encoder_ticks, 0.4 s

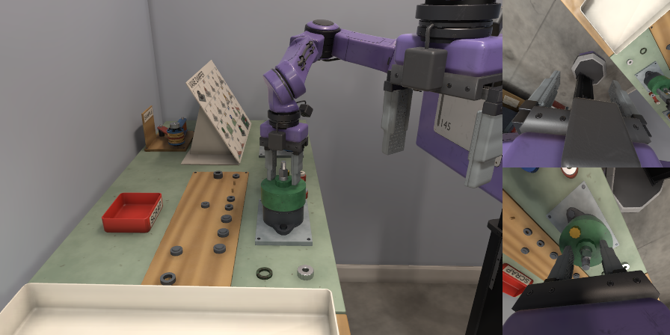R joints 106 48 73 116 -54 -97 41, 442 -154 115, 0 0 -100, -81 59 0, 50. L joints 151 68 61 118 73 134 -159, 374 282 332, 0 0 -100, 38 -92 0, 94. Torso joints 776. Base. Camera 616 648 500, -11 -91 -41, -99 14 -3
3251,2597,2877,3369,1438,949,2513,50,3770,2818,2746,3388,2873,3578,243,94,776,0,0,2048

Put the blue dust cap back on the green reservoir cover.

3338,2681,2891,3387,1557,844,2452,57,3769,2816,2747,3388,2875,3577,246,94,776,0,0,2048
